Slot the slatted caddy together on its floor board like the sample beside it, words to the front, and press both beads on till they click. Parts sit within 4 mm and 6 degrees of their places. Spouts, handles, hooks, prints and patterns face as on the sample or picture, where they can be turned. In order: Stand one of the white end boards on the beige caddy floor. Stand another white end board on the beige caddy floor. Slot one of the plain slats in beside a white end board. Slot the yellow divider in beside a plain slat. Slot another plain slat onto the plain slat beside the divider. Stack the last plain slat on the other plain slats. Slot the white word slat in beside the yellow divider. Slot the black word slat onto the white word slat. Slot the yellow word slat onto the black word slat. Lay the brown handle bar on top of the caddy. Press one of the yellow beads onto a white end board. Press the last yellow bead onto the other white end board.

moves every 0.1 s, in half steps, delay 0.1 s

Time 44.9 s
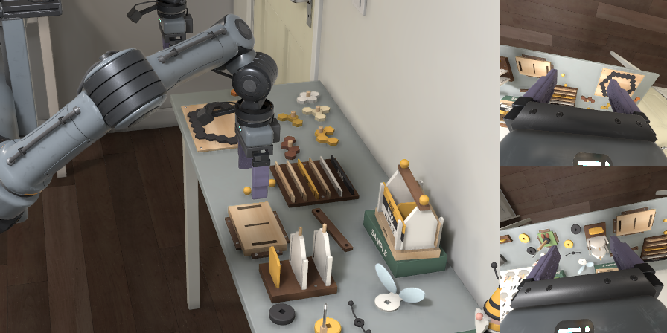C532 R504714579500600500476500597094e457636520 L459710693500600500477500597094e386634712

hold
B502502499
B508507495
B517514490
B526521485
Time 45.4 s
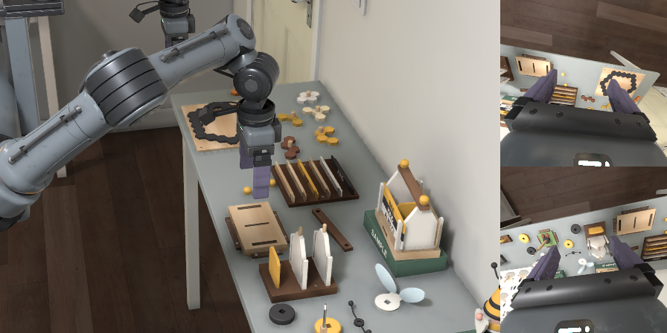C532 R507714580500600500478500598094e459636523 L463711696500600500478500598094e391634716

B533528481
B539533478
B545536475
B549539473
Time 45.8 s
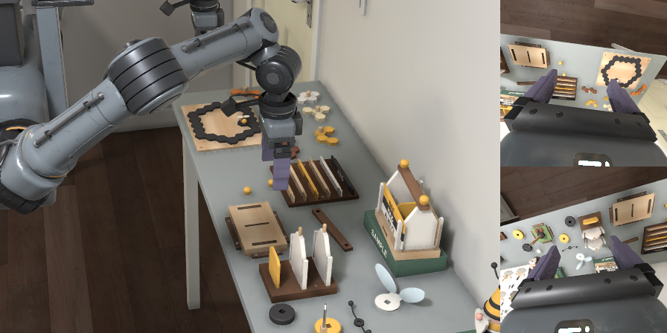C532 R519714589500600500484500599094e467636534 L483711707500600500484500599094e412634731

B550541471
B551541471
B550540472
B548538473
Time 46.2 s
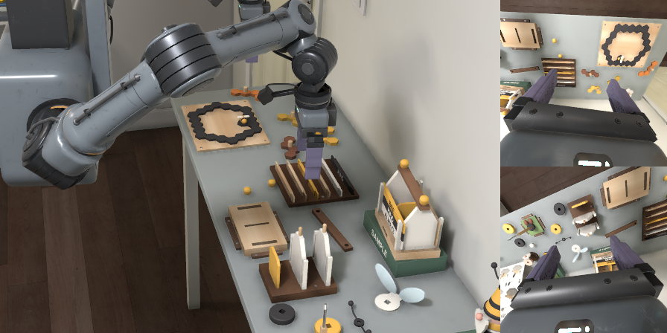C532 R536714598500600500493500600094e479636549 L511710719500600500493500600094e442634749

B544535475
B539532478
B532527481
B524520485
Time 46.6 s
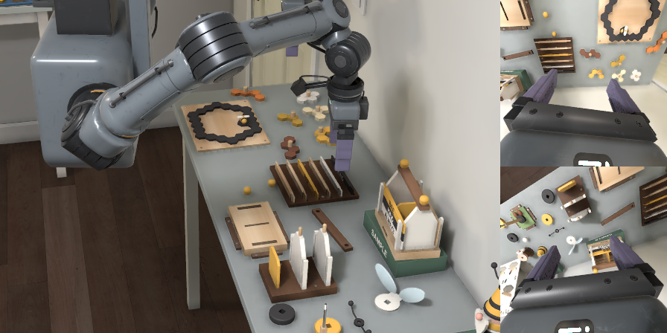C532 R550714605500600500500500600094e490636559 L533710727500600500500500600094e466634762

B516514490
B509507495
hold
hold
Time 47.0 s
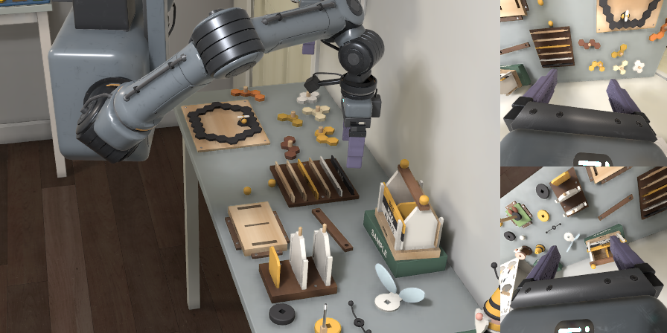C532 R554714606500600500502500600094e493636562 L539710729500600500502500600094e473634765

hold
hold
hold
hold
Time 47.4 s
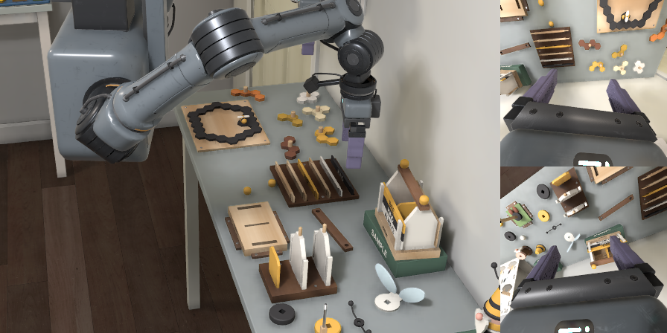C532 R554714606500600500502500600094e493636561 L539710728500600500502500600094e473634765

hold
L500500503
L500498507
L496498515498498499500
L493498522500496497500
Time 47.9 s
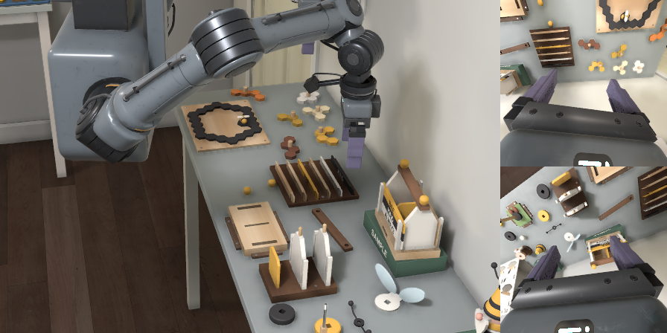C532 R554714606500600500502500600094e493636561 L539710730501600499501501600094e472634766

L493498530500494497500e476502515
L492498534497494498500e472500517
L490498540497494498500e469504521
L486500545497494498500e465510526
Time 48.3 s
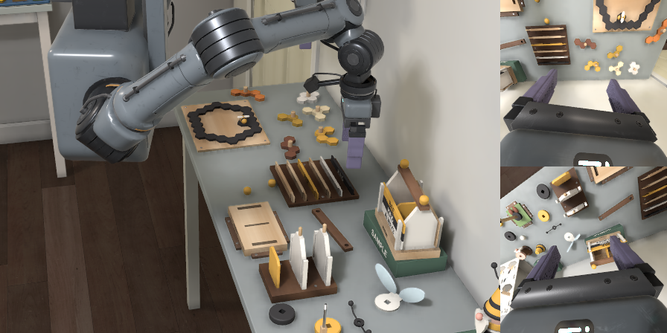C532 R554714606500600500502500600094e493636561 L537710737503600498497502600094e466635770

L482502547495492496500e460514530
L480504550494492495500e456516532
L477508550494494495500e455520533
L474514548492494497500e455528536
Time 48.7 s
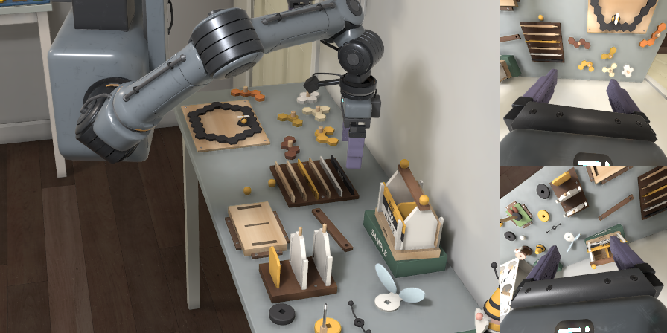C532 R554714606500600500502500600094e493636561 L532711748506600493492507599094e457639777

L472518544490494497500e455534536
L470524540488494496500e453538535
L470532533487496498500e455544536
L471538525486498499500e461550535
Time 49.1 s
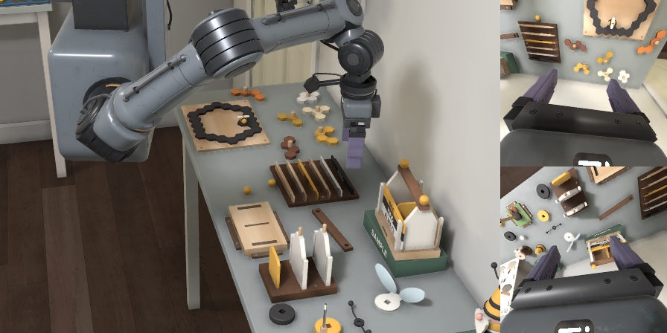C532 R554714606500600500502500600094e493636561 L526716757509598485488516598094e447648785

L474542515484502498500e465558536
L475546503482504497500e469564534
L477552490482508497500e476568532
L483554479482510497500e484570528
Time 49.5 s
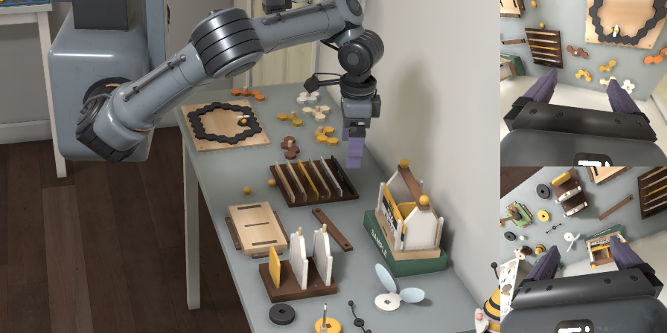C532 R554714606500600500502500600094e493636561 L520726758511595471492530595094e440662793

L491552473482510497500e492570524
L495550464484512495500e500572520
L499548452484516495500e509572517
L502546441486520495500e522572514
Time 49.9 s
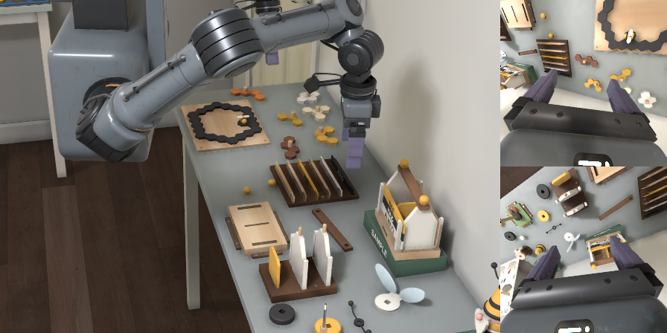C532 R554714606500600500502500600094e493636561 L519738750510590458502542591094e440677798

L504542432488522493500e528566509
L507536425488524493500e539560505
L506532419489528494500
L503528417493530492500
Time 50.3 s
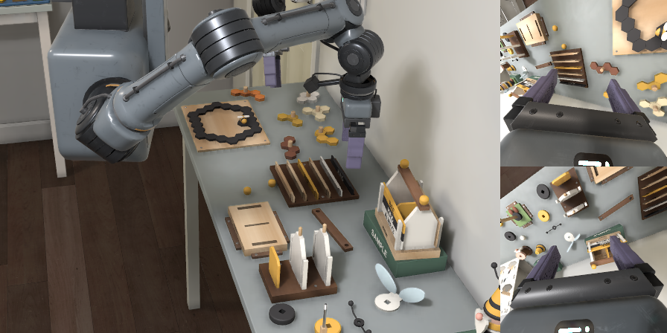C532 R554714606500600500502500600094e493636561 L520746734505586449521549584094e448691799

Re500500500 L500524414496532492500e557538491
L499518416497534490500e561524489
L500514414500536490500e571514483
L495514418503536490500e573510480
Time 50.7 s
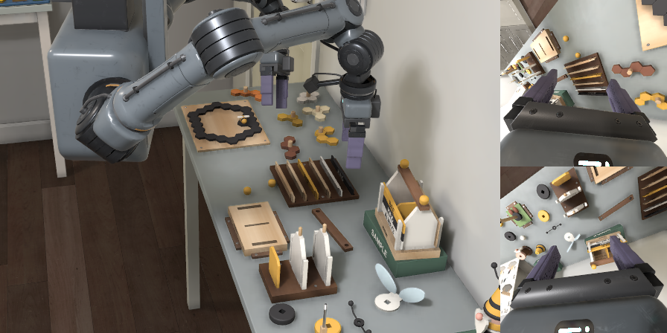C532 R554714606500600500502500600094e493636562 L520750715498585447545548575094e462698796

L490510430506536489500e565500477
L486510439507534490500e564494476
L487510448510534490500e563482473
L485510456511534488500e558474474
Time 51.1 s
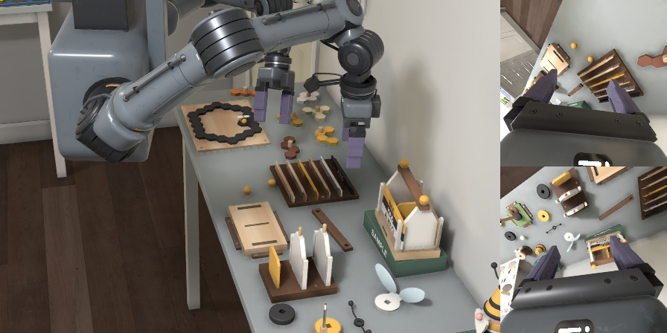C532 R554714606500600500502500600094e493636562 L518752702492587452564541564094e473697792

L488508466514532488500e556468472
L489510474516528489500e551466469
L489510484517528488500e543460470
L489508492518526489500e539458472
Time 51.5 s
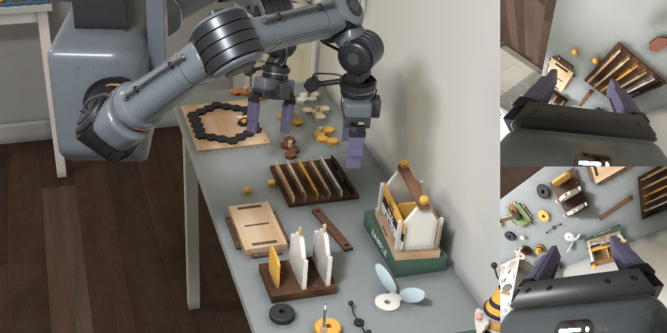C532 R554714606500600500502500600094e493636561 L515755695490594466583527549094e488688784

L493508500517524491500e532456471
L496508505517522491500e526454472
L498506509517518491500e522456474
L499504512517516491500e518458476
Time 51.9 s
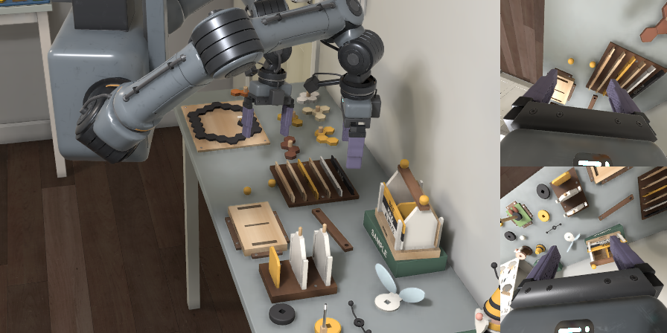C532 R554714606500600500502500600094e493636561 L514756696492597479591515538094e493681779

L499504514516514492500e514456475
L501502516515514494500e511462478
L502500517515512494500e510468480
L504500515512508494500e506472482
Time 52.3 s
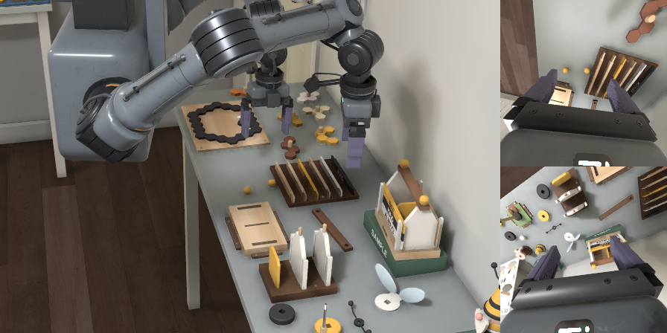C532 R554714606500600500502500600094e493636561 L514757699497600493596505528094e497670773

L504500515511506496500e504476488
L503500512508506496500e503480490
L503500510507504498500e503484490
L501500506504502498500e500490493
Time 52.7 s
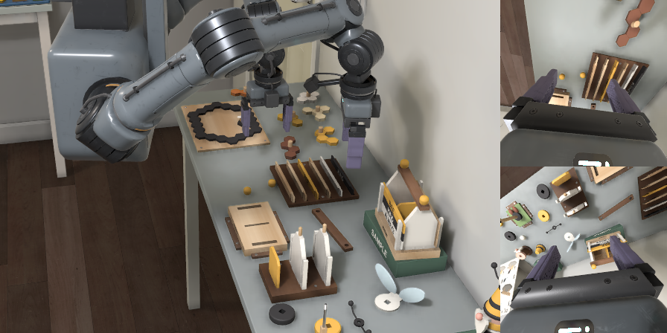C532 R554714606500600500502500600094e493636561 L515757702500600499597500524094e498666770

hold
hold
R494508498500486500460 L500500500
R486520495500470500460
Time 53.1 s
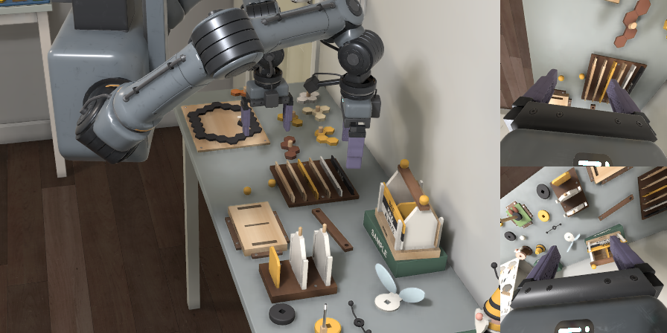C532 R553714606500600500498500600094e493636561 L515757702500600500597500524094e497665770

R477538490500448500460
R468550489500428500500e490506470
R462556487500418500460e486504469
R461558485500414500463e493518462
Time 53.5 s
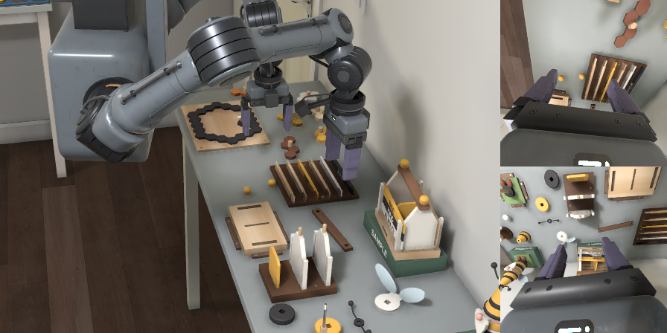C532 R547725603500600500450500587054e491637555 L515757702500600500597500524094e497665770

R459560484500412500500e500530460
R461560485500412500500e503536460
R461560485500412500500e503536462
R461562485500414500500e503532467
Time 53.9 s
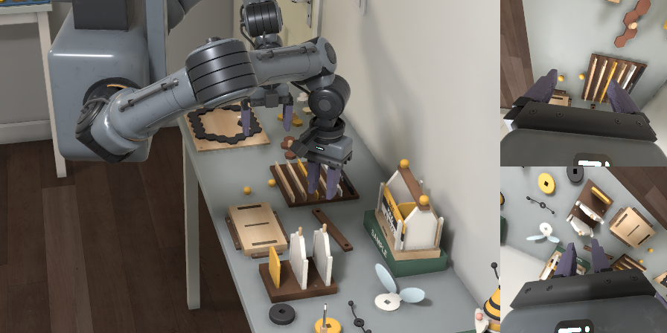C532 R538738600500600500407500537030e491645546 L515757702500600500597500524094e497665770

R462564487500418500500e507540468
R467570487500428500500e511546473
R477576490500446500500e518554476
R485576494500464500500e524554485
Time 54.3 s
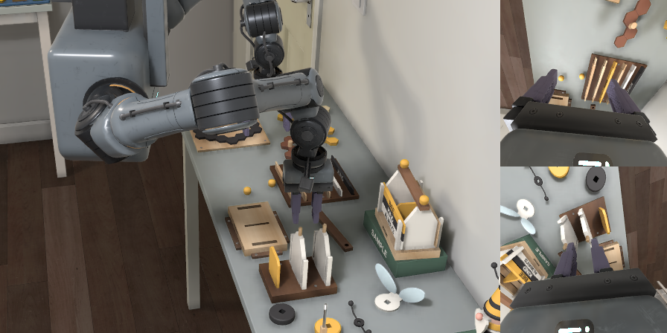C532 R531753597500600500401500485030e493655540 L515757702500600500597500524094e497665770

R492560497500482500500e521540496
R497542498500494500500e515532496
R500520500e508522496
R500506500
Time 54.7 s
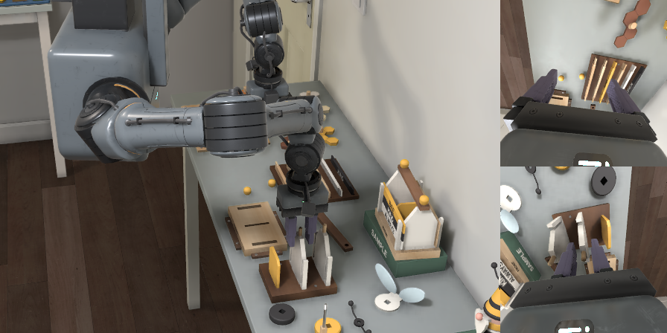C532 R530763597500600500403500476030e497662539 L515757702500600500597500524094e498665770

hold
hold
R500500500500500500470
hold
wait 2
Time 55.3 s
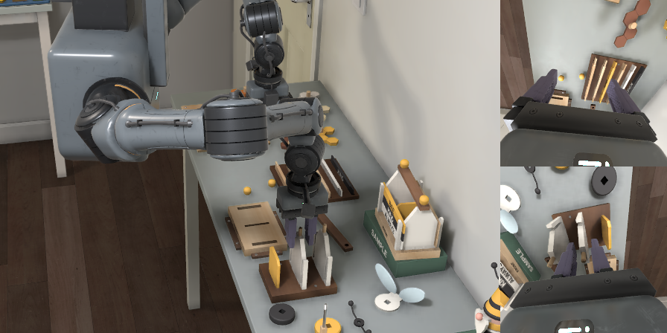C532 R530763597500600500403500476021e497662539 L515757702500600500597500524094e497665770

hold
hold
R500496500
R500484500
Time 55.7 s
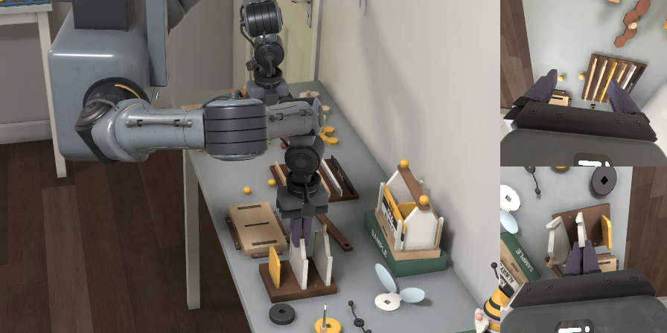C532 R530763597500600500403500476008e497662539 L515757702500600500597500524094e497665770

R500472500
R500466503
R497468508500496500500
R489474524499482502500
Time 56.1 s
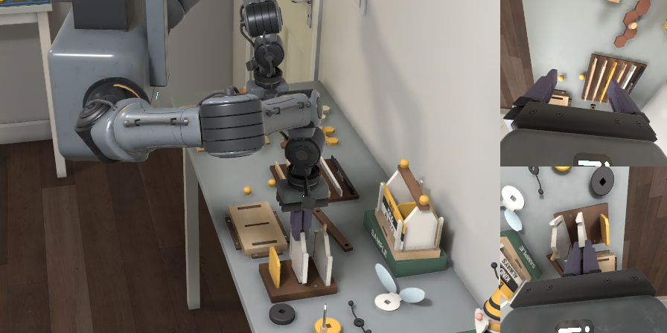C532 R530757597500600500403501476008e495659538 L515757702500600500597500524094e497665770

R482482547499466502500
R472488569500452500500e523476545
R467494580502442501500e528474556
R466494585502438501500
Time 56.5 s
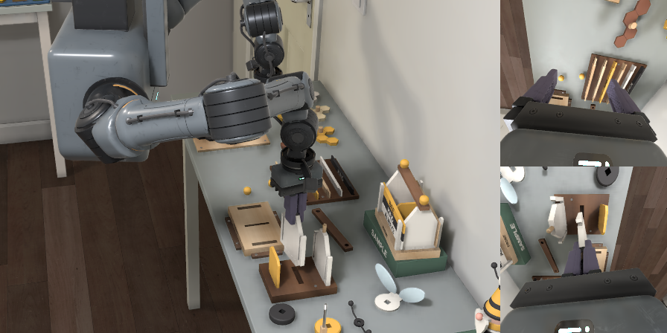C532 R525754609500600500414500449008e499654548 L515757702500600500597500524094e498665770

R465494586500438500500
R463494588500438500500
R465496586502438501500
R465494586502438501500e516482578
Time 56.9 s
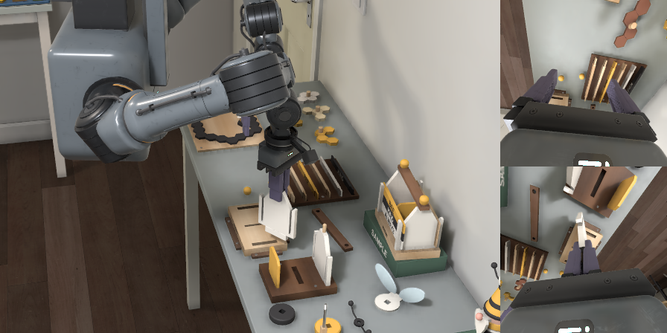C532 R517752628500600499447499415008e506651564 L515757702500600500597500524094e498665770

R465494586502438501500e513480582
R466494585500438500500e510484583
R467494583503440500500e505488582
R469498574502446501500
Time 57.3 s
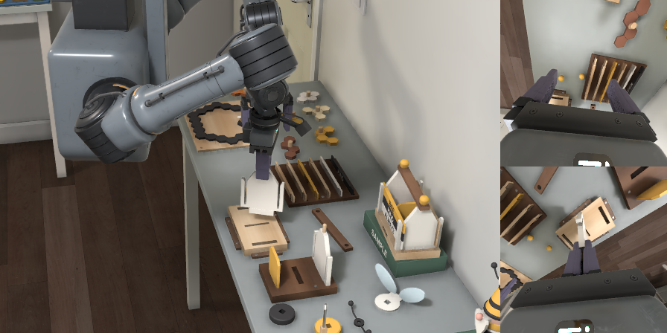C532 R510751646500600499492499400008e508647582 L515757702500600500597500524094e497665770

R474502563500454500500
R483508542500470500500
R490510523500482500500
R496508509
